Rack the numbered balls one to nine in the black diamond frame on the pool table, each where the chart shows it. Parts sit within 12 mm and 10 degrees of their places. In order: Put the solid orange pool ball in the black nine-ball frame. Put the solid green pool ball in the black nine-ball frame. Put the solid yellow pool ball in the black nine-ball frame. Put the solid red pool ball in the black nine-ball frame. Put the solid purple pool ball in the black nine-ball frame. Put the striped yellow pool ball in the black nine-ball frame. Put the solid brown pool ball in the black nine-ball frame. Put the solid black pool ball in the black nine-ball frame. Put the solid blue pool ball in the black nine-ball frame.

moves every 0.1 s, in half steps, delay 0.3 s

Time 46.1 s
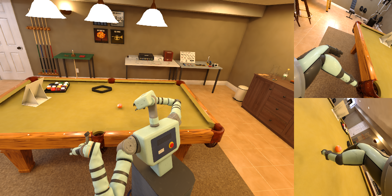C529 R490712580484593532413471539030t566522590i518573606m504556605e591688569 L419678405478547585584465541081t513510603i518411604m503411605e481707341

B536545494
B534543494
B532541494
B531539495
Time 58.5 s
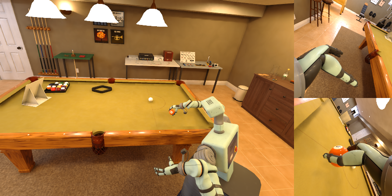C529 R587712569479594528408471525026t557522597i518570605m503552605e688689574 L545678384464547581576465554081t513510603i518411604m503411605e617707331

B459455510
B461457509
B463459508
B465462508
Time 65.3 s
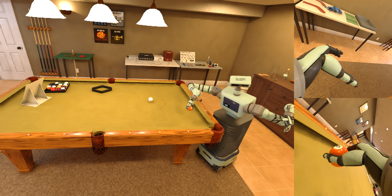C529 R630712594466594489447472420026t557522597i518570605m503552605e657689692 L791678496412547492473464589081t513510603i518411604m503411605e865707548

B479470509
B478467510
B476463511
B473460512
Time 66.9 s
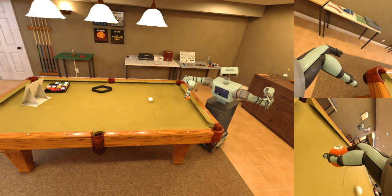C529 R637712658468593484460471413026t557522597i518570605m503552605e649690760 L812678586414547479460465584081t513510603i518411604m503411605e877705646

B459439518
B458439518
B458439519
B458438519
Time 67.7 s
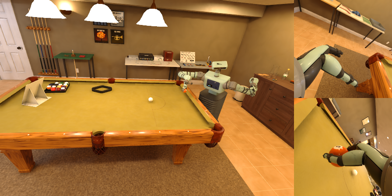C529 R637712704470593480469471409026t557522597i518570605m503552605e637690808 L819678651417547470451465580081t513510603i518411604m503411605e876705721

B461443517
B462444517
B463445517
B464447516
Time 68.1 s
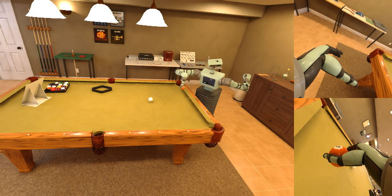C529 R635712731471593479475471408026t557522597i518570605m503552605e629689832 L819678689419547464446465576081t513510603i518411604m503411605e873705759

B465449515
B466451515
B468453514
B469455514
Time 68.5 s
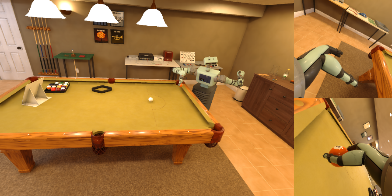C529 R631712752473593477480471406026t557522597i518570605m503552605e620689853 L817678720421547460442465574081t513510603i518411604m503411605e868705793

B471458513
B473461512
B474463511
B477466510
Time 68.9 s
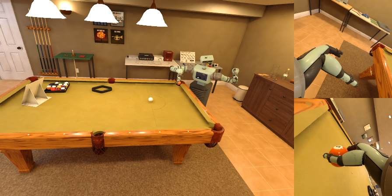C529 R628712769473593476483471406026t557522597i518570605m503552605e612689871 L815678744423547457439465571081t513510603i518411604m503411605e862705822

B479468509
B482471508
B484475508
B486479507
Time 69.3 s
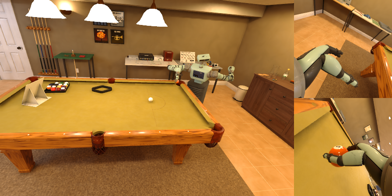C529 R623712785475594475487471405026t557522597i518570605m503552605e605689885 L812678768425547454436465569081t513510603i518411604m503411605e856706845

B487482505
B489486504
B491490504
B494493503
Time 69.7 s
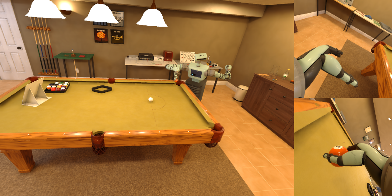C529 R620713794475594475489471405026t557522597i518570605m503552605e600689893 L809678781426547453435465567081t513510603i518411604m503411605e851707861

B497496501
B499497501
B499494505
B499487512
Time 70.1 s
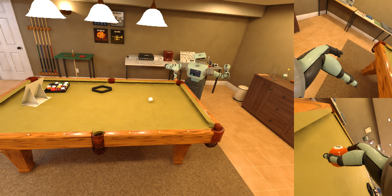C529 R619712799476593474491471405026t557522597i518570605m503552605e598689898 L808678789426547451434465566081t513510603i518411604m503411605e849707868

B499479519
B499471525
B499464530
B499457536
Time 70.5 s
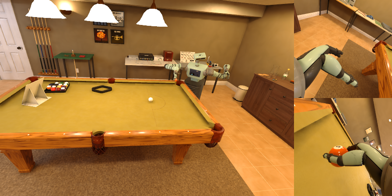C529 R619712798476594474492472404026t557522597i518570605m503552605e595689898 L808679791427547450433464565081t513510603i518411604m503411605e847707872

B499451541
B499447546
B498442550
B498437553
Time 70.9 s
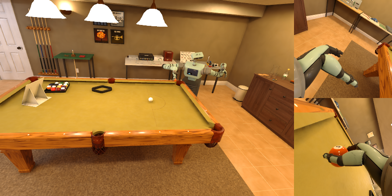C529 R616712797478594472500471404026t557522597i518570605m503552605e583689893 L805678805431547445428465560081t513510603i518411604m503411605e836707891

B499434556
B500432558
B499431559
B499430559
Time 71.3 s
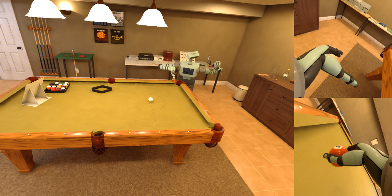C529 R612712792483593469516471405026t557522597i518570605m503552605e564689882 L797678831441547434419464547081t513510603i518411604m503411605e815707919

B499430559
B499431558
B499434556
B499437554
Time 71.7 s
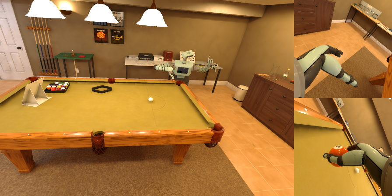C529 R607713787488594467530472409026t557522597i518570605m503552605e544689866 L784678855452547426413465533081t513510603i518411604m503411605e784707947

B499440551
B499445547
B499450543
B499455538
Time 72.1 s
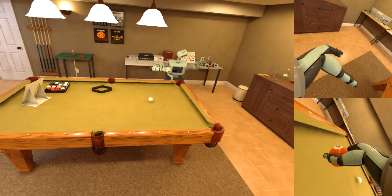C529 R603712781494594465546471416026t557522597i518570605m503552605e528689847 L765678879467547418408465517081t513510603i518411604m503411605e750707970

B499462532
B499469526
B499477520
B499484514
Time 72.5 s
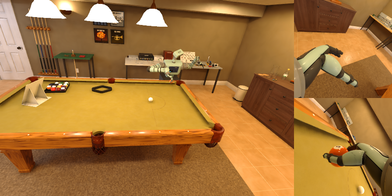C529 R601712774500594465558471424026t557522597i518570605m503552605e518689831 L746678896480547414406465503081t513510603i518411604m503411605e722707982

B499491507
hold
hold
hold
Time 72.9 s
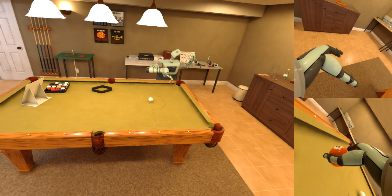C529 R601713772502594465563471428026t557522597i518570605m503552605e514689823 L737678903485547413406465497081t513510603i518411604m503411605e707707987

hold
hold
hold
B500498500
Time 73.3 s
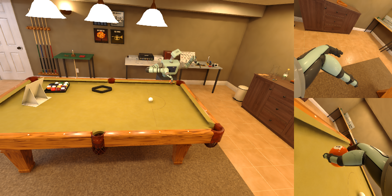C529 R601712772502594465564471428026t557522597i518570605m503552605e514689823 L737678903485547413407465497081t513510603i518411604m503411605e706707987

B500494500
B500490499
B500485499
B500481498
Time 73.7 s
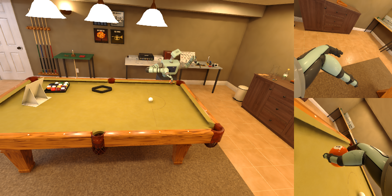C529 R601712772502594465564471428026t557522597i518570605m503552605e513689823 L737678903485547413407465497081t513510603i518411604m503411605e706707987

B499477498
B499473498
B500469498
B500466497
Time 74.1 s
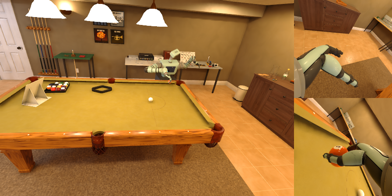C529 R594712770502594465563471428026t557522597i518570605m503552605e507689821 L731678901485547413407465497081t513510603i518411604m503411605e700707985

B499462496
B499458496
B499454497
B499451496
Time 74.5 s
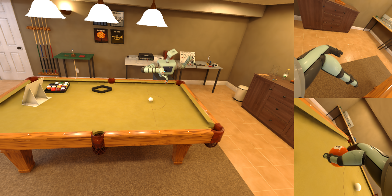C529 R580712767502594465563471428026t557522597i518570605m503552605e493689819 L718678897484547413407465498081t513510603i518411604m503411605e688707981

B499448496
B499445496
B499443495
B499440495
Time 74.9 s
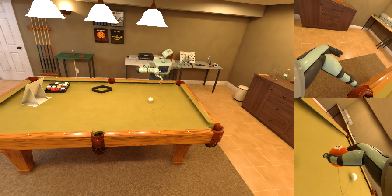C529 R559712762501594465562471427026t557522597i518570605m503552605e472689815 L698678890483547413406465499081t513510603i518411604m503411605e669707975

B499438495
B499435494
B499433494
B499432495
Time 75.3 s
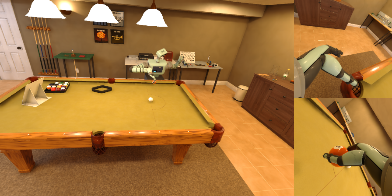C529 R532712756501594465561471426026t557522597i518570605m503552605e446689811 L673678883482547414406465500081t513510603i518411604m503411605e645707968

B499430494
B499428494
B498427494
B498427494
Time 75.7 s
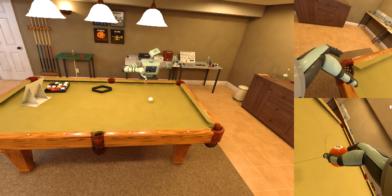C529 R500712750500594465560471425026t557522597i518570605m503552605e416689806 L643678874481547414406465502081t513510603i518411604m503411605e617707960

B499426494
B499427494
B499426494
B499426494
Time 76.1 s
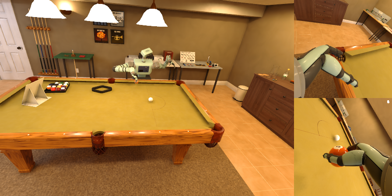C529 R470712745500594465558472424026t557522597i518570605m503552605e382689802 L615678866479547414407465503081t513510603i518411604m503411605e586707952

B498427494
B498427494
B499428494
B499430494
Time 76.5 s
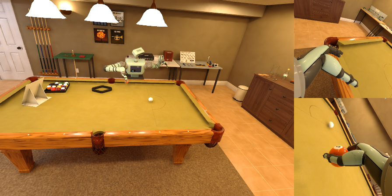C529 R434712739499594465557471423026t557522597i518570605m503552605e348689797 L582678858478547415407465505081t513510603i518411604m503411605e555707944

B499431494
B499433495
B498435495
B498436495
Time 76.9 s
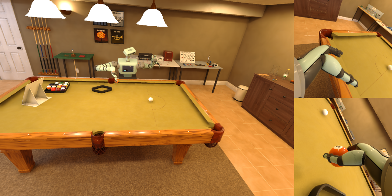C529 R395712734498594465555471422026t557522597i518570605m503552605e314689794 L545678849476547415407465507081t513510603i518411604m503411605e524707937

B499438495
B499441495
B499444495
B499447496
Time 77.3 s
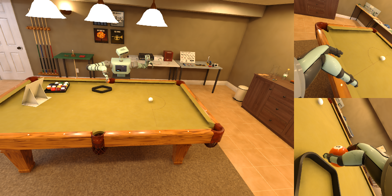C529 R365712731497593464554471421026t557522597i518570605m503552605e283689792 L516679844474547415407464508081t513510603i518411604m503411605e496707931

B499450496
B499454496
B500457496
B500460497
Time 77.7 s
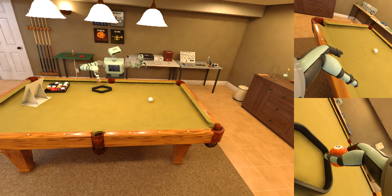C529 R336713727497594465553471420026t557522597i518570605m503552605e257689790 L489678838473547416407465510081t513510603i518411604m503411605e471707926

B499463497
B499467497
B500471498
B500475498
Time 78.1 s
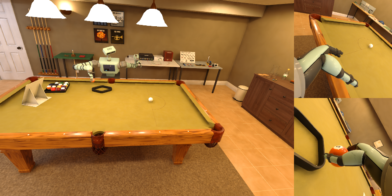C529 R317712726497594465552471420026t557522597i518570605m503552605e237689789 L471678835472547416407465511081t513510603i518411604m503411605e452707922

B500480498
B500484499
B499488499
B499492499
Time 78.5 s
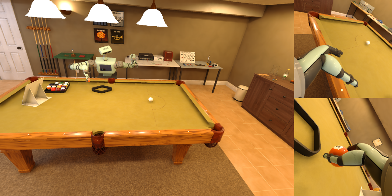C529 R302712724497593465551471419026t557522597i518570605m503552605e223689789 L457678833472547416407465511081t513510603i518411604m503411605e439707920

hold
hold
hold
hold
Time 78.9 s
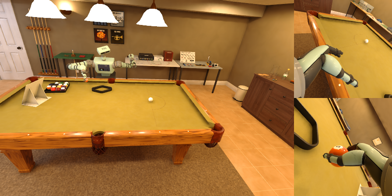C529 R294713724497594465551471419026t557522597i518570605m503552605e217689789 L450678831472547417407465512081t513510603i518411604m503411605e434707920

hold
hold
R512502503500498500500
R530504506499492502500
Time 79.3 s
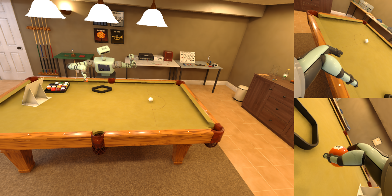C529 R295712724496594465551471419026t557522597i518570605m503552605e217689789 L450678831471547417407465512081t513510603i518411604m503411605e434707919

R546506507498482503500
R558506507498472503500
R564506509498468503500
R567508509495466504500
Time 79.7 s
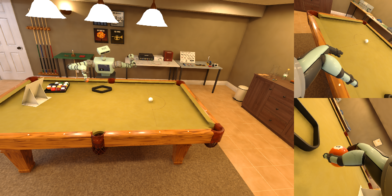C529 R298713724497593464553472420026t557522597i518570605m503552605e218690787 L450678831471547416407465512081t513510603i518411604m503411605e434707919

R567508509495466504500
R567508509498466503500
R567506509498466503500
R567506509497466505500
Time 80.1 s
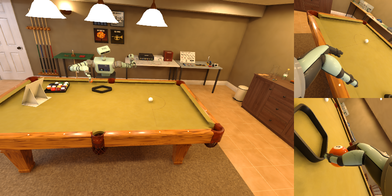C529 R312714725502593462571472436026t557522597i518570605m503551605e225694781 L450678831471547417407465512081t513510603i518411604m503411605e434707919

R568508510497466505500
R568508510497464505500
R568506510497466505500
R567508511498466503500
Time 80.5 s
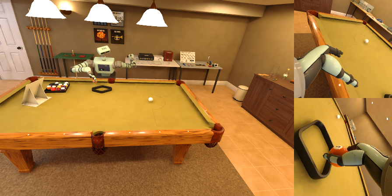C529 R325716727508592462585474454026t557522597i518570605m503551605e235696775 L450678831471547417407465512081t513510603i518411604m503411605e434707920

R567508511498466503500
R565510510497466505500
R565516510497466505500
R563524511497468505500
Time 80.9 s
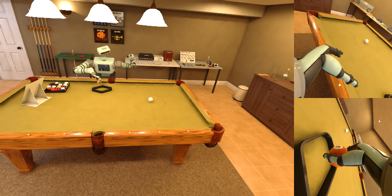C529 R341718728513592463595478479026t557522597i518570605m503551605e246697770 L450678831471547417407465512081t513510603i518411604m503411605e434707920

R549532509498474503500
R534538506499480502500
R517524504499488502500
R502506504
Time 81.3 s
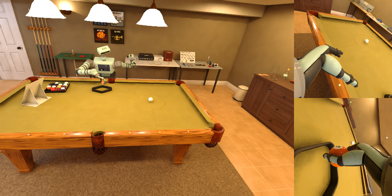C529 R358722730519592465598482508026t557522597i518570605m503551605e260699767 L450678831471547417407465512081t513510603i518411604m503411605e434707920

R498500503
hold
R499502502
R498514503497500491500
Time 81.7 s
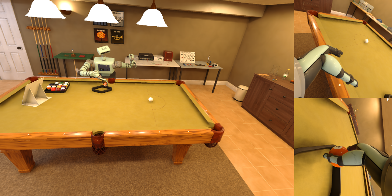C529 R364727731521592467597484518026t557522597i518570605m503551605e266702767 L450678831471547417407465512081t513510603i518411604m503411605e434707920

R498530503495500482500
R496540502
R496544502
R498538503
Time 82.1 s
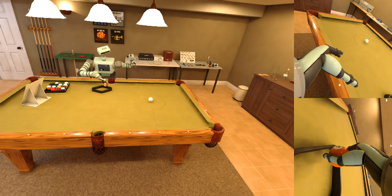C529 R364728731524591466597481518026t557522597i518570605m503551605e265704768 L450678831471547416407465512081t513510603i518411604m503411605e434707920

R498526503
R499514502
R499506502
hold
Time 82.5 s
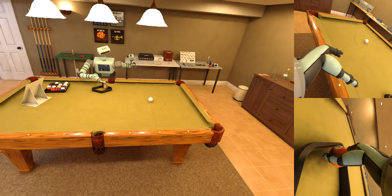C529 R364737731528589465596477518026t557522597i518570605m503551605e263711770 L450678831471547417407465512081t513510603i518411604m503411605e434707920

hold
hold
hold
R496500502
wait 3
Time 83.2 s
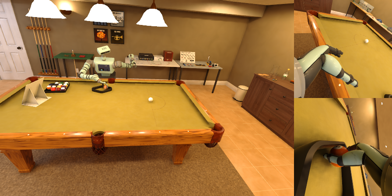C529 R364739731528589465596477518026t557522597i518570605m503551605e264712770 L450678831471547417407465512081t513510603i518411604m503411605e434707920

Rt505495497i500504500m500503500
Ri500506500
Rt505495497i500506500
Rt505494496i500502500m500503500
Rt505499496i500498500m500501500
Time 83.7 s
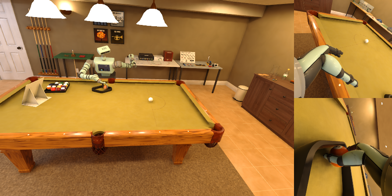C529 R364739731528589465596477518027t558522596i518571606m503552605e263712770 L450678831471547417407465512081t513510603i518411604m503411605e434707920

Rt504501497i500497500
Rt502504499
Rt501504499
Rt500504499
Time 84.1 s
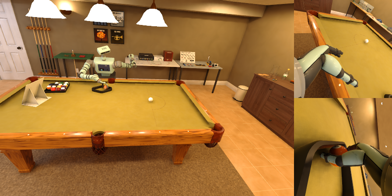C529 R364739731528589465596477518037t565516591i518575606m503555605e263712770 L450678831471547416407465512081t513510603i518411604m503411605e434707920

hold
hold
hold
R496480507498500499500
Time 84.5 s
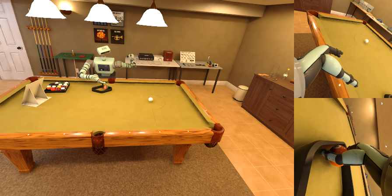C529 R364739731528589465596477518030t566521589i518573606m503555605e263712770 L450678831471547417407465512081t513510603i518411604m503411605e434707920

R491454510
R480434508501504498500
R463424504504510501500
R436438502506518502500
R410460502509524501500
